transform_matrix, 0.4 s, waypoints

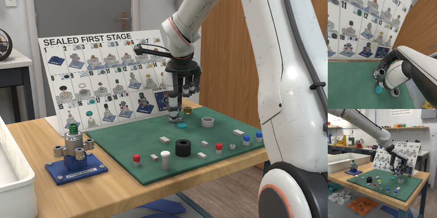R 714 -317 50, 1 0 -100, 75 -66 1, 38, tips 22 37 176, 34 96 178, 9 97 178, -14 57 94, -31 55 85. Base. Camera -97 340 406, 75 -57 -32, -61 -79 0
matrix: 0.663 0.749 0.010 0.714 0.749 -0.663 0.002 -0.317 0.008 0.006 -1.000 0.050; gripper: 0.038; thumb: 0.022 0.037 0.176; index: 0.034 0.096 0.178; middle: 0.009 0.097 0.178; ring: -0.014 0.057 0.094; little: -0.031 0.055 0.085
base: 0.000 0.000 0.000

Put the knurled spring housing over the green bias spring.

matrix: 0.663 0.749 0.009 0.714 0.749 -0.663 0.002 -0.318 0.008 0.005 -1.000 0.050; gripper: 0.026; thumb: 0.022 0.044 0.177; index: 0.034 0.090 0.178; middle: 0.009 0.091 0.178; little: -0.030 0.055 0.085
